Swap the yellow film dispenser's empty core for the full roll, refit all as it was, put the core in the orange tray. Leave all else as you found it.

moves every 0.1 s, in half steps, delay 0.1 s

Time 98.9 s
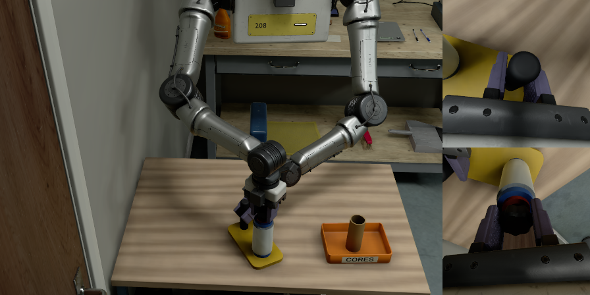C536 R525747519500600500582500442037e470692578 L511770541430551450442500581024e607723610

R500500500500514500500
R500500500500512500500
hold
hold
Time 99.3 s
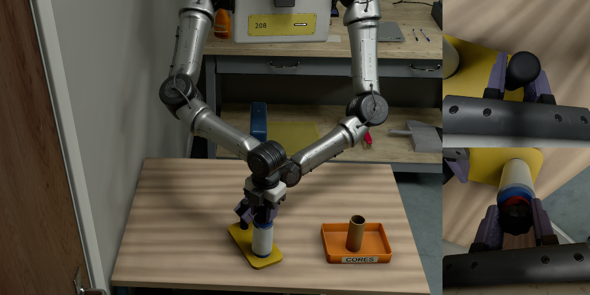C536 R525747519500600500579500438037e470692579 L511770541430551451443500582024e607722609

R500500500500506500515 L499500498500498500514
hold
hold
hold
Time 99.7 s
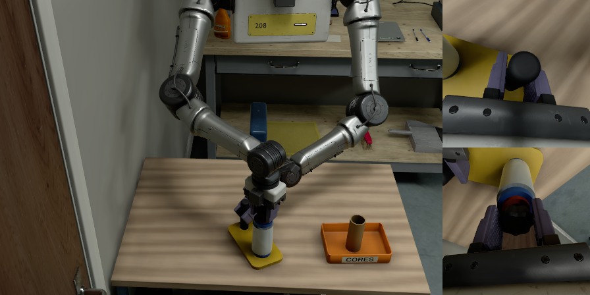C536 R525747519500600500578500437044e470693579 L511770541430551451443500582024e607722609

hold
hold
hold
hold
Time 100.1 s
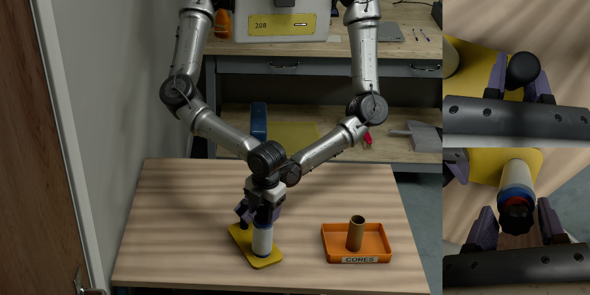C536 R525747519500600500577500436052e470693579 L511770541430551451443500582029e607722609

hold
hold
R500494500500498500540 L504496502500500500540
R500486500500496500540 L510490508500500500540
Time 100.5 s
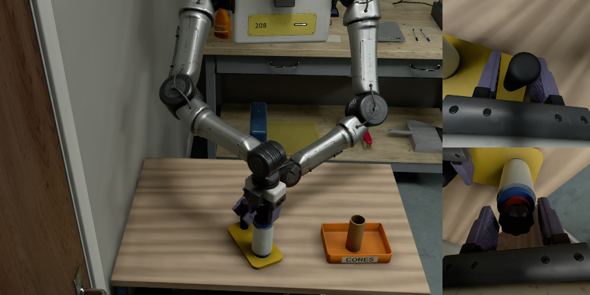C536 R525747519500600500577500436052e470693579 L511770541430551450442500582043e607722609

R500468500500494500540 L520480515500500500540
R500446500500490500540 L532466524500500500537
R500430500500486500540 L542454529
R500426497500484500532 L546452531
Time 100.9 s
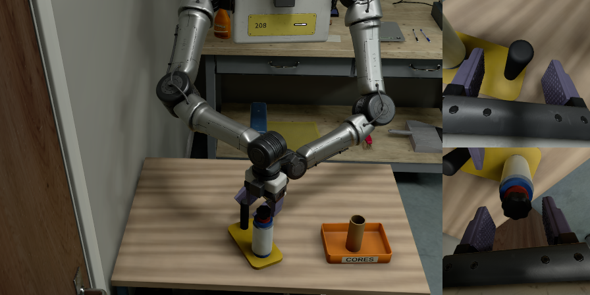C536 R525738519500600500581500441067e468690577 L516764545430551450442500581078e613724612

R500438500500486500500 L540458528
R500456500500492500500 L527470520
R498476501500496500500 L512484511
R500490500 L505492504
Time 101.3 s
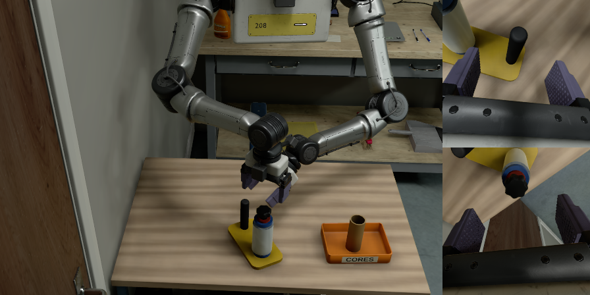C536 R525726519500600499585500448094e466684575 L523756551430551450442500581090e624724617

hold
L500500500
hold
hold
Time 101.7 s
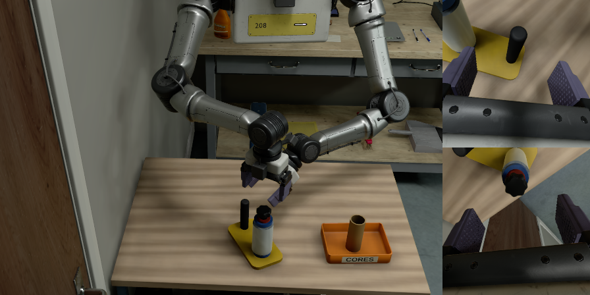C536 R525726519500600499586499448094e465683575 L524755551430551450442500581094e625724617

hold
R500500500
hold
hold
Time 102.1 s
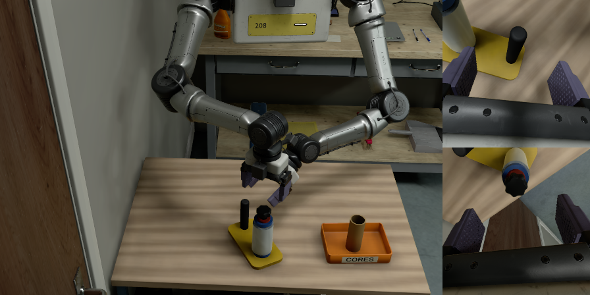C536 R525726519500600499586499448094e465683575 L524755551430551450442500581094e625724617

hold
hold
hold
hold
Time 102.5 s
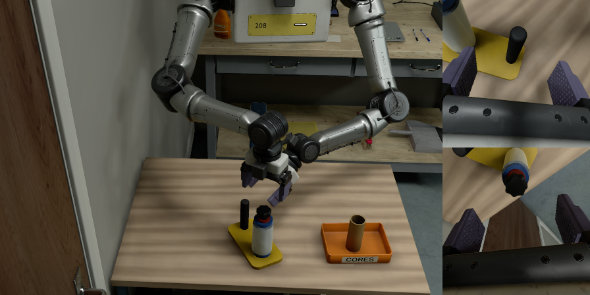C536 R525726519500600499586500448094e465683575 L524755551430551450442500581094e625724617

done
